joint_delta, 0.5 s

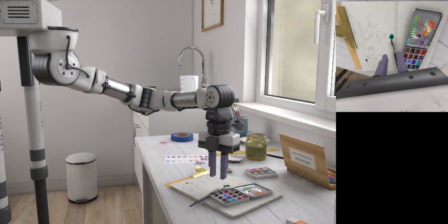R joints -46 70 89 109 109 98 -107, 699 -78 59, 0 0 -100, 71 -70 0, 24. Torso joints 638. Base. Camera 482 -921 367, 9 99 -15, 100 -9 -1

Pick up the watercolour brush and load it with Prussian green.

R508483525487525478497490 B500500500
